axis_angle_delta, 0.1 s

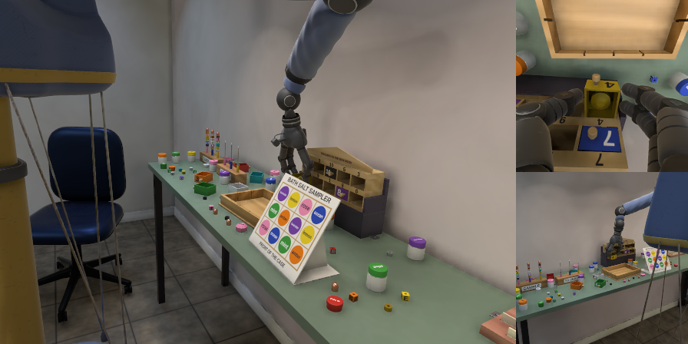R 615 -511 124, 21 -9 -97, 45 89 1, 58, tips 0 -41 177, 15 40 178, -15 40 178. Base. Camera -453 -1041 442, 81 53 -26, 55 -83 4

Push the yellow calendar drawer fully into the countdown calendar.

position: -2.9 1.4 0.0; gripper: 5.9; thumb: 0.0 0.0 0.0; index: 0.0 0.0 0.0; middle: 0.0 0.0 0.0
base: 0.0 0.0 0.0
